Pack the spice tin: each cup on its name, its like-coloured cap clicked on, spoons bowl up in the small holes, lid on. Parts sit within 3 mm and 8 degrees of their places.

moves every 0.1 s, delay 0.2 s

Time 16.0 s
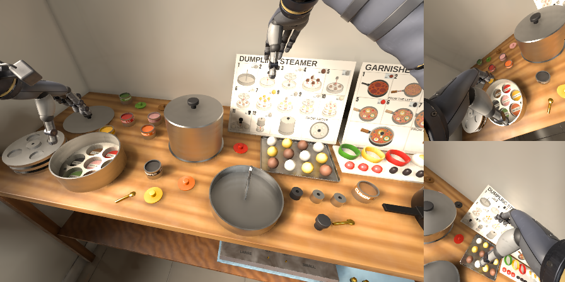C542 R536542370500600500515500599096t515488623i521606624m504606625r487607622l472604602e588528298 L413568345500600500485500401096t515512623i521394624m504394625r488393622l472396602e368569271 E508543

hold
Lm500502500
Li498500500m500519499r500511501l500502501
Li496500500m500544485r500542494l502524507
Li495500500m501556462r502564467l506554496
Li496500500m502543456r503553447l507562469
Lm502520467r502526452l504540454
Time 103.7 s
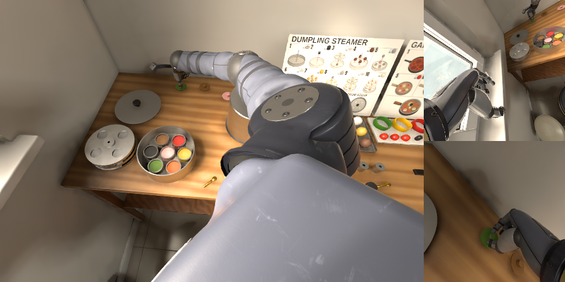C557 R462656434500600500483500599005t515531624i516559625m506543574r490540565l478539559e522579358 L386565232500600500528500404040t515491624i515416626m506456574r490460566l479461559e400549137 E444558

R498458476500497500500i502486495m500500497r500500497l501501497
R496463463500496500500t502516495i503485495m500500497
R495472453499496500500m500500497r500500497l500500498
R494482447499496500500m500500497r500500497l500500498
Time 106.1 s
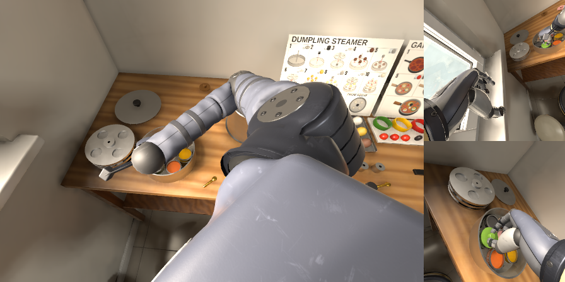C557 R449644323500600500457500590004t516532624i516559625m507545563r490542556l478541551e521591352 L386565233500600500528500404040t515491624i515416626m506456574r490460566l479461559e400549137 E444558

hold
R500502501
R500505502
R500508502
R500510501
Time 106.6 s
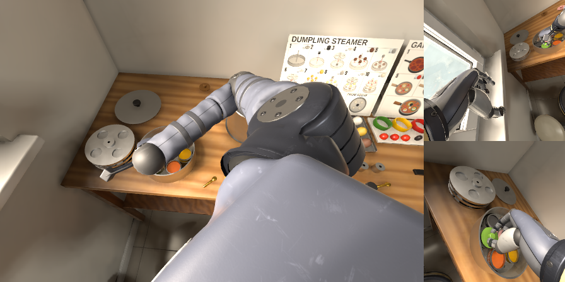C557 R449645323500600500457500590004t516532624i516559625m507545563r490542556l478541551e522591352 L386565233500600500528500404040t515491624i515416626m506456574r490460566l479461559e400549137 E444558

R500509500
R500508499
R501507500
R501508500
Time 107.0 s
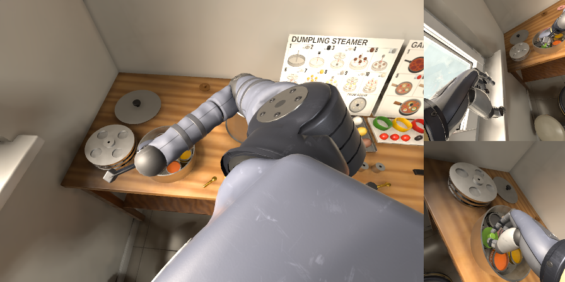C557 R449648323500600500457500590004t516532624i516559625m507545563r490542556l478541551e522592351 L386565232500600500528500404040t515491624i515416626m506456574r490460566l479461559e400549137 E444558

R501508500
hold
hold
R501503500t502508498i501492498
R501499500t501500500i500499500
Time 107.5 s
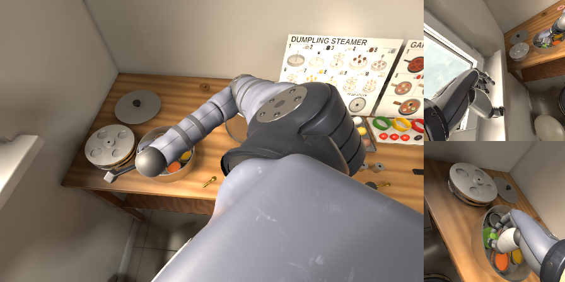C557 R448648324499600501457499590004t515532624i516559625m507545563r490542556l478541551e522593352 L385565233500600500528500404040t515491624i515416626m506456574r490460566l479461559e399549137 E444558

R500497500t500498500i500501500
R501494501t500497500i500502500
R501482501500503500500t500497500i500503500e496493504
R503468503500507500500t500501500i500499500e493491505
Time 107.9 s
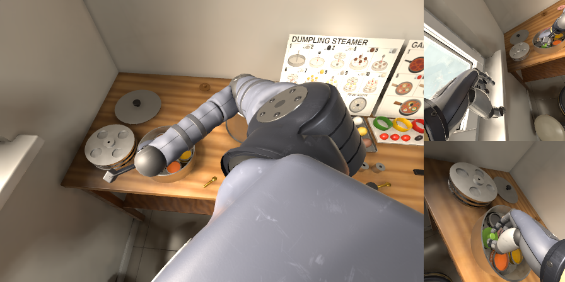C557 R449647323500600500457500590008t516530624i516561626m507545563r490542556l478541551e522592351 L386565232500600500528500404040t515491624i515416626m506456574r490460566l479461559e400549137 E444558

R508460512500512500500t500495500i500507500m500499503r500499502l500499502e498488507
R516459522500516500500i499507500m500500504r500499504l501497503e507485509
R523466532500518500500m500497506l500498505e518482511
R529476538500518500500m500499507r500499506l500499503e528480511
